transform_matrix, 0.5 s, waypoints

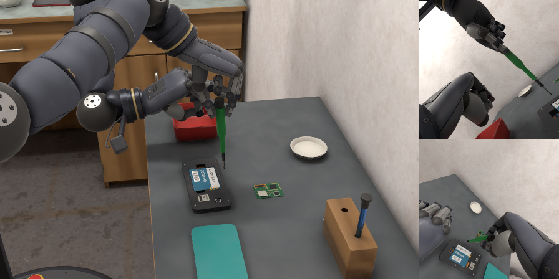R 471 -82 1022, 8 -12 -99, 96 26 4, 3, tips 20 34 124, 16 59 125, 6 45 63, -10 43 56, -22 42 50. L 455 31 963, 82 31 -49, -51 -1 -86, 0, tips 21 -44 80, 18 -48 125, 6 -43 74, -10 -40 67, -22 -39 60. Base. Camera 509 -868 1489, -6 83 -56, 100 7 -1
right matrix: -0.256 0.964 0.079 0.471 0.957 0.264 -0.123 -0.082 -0.140 0.044 -0.989 1.022; gripper: 0.003; thumb: 0.020 0.034 0.124; index: 0.016 0.059 0.125; middle: 0.006 0.045 0.063; ring: -0.010 0.043 0.056; little: -0.022 0.042 0.050
left matrix: 0.272 -0.511 0.815 0.455 -0.951 -0.013 0.309 0.031 -0.147 -0.859 -0.490 0.963; gripper: 0.000; thumb: 0.021 -0.044 0.080; index: 0.018 -0.048 0.125; middle: 0.006 -0.043 0.074; ring: -0.010 -0.040 0.067; little: -0.022 -0.039 0.060
base: 0.000 0.000 0.000

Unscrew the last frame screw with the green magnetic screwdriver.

right matrix: 0.373 0.928 -0.017 0.471 0.916 -0.371 -0.154 -0.081 -0.150 0.042 -0.988 1.023; gripper: 0.000; thumb: 0.019 0.053 0.117; index: 0.019 0.041 0.118; ring: -0.011 0.042 0.056
left matrix: 0.272 -0.512 0.815 0.455 -0.951 -0.014 0.308 0.031 -0.147 -0.859 -0.490 0.962; index: 0.017 -0.048 0.124; middle: 0.006 -0.043 0.075
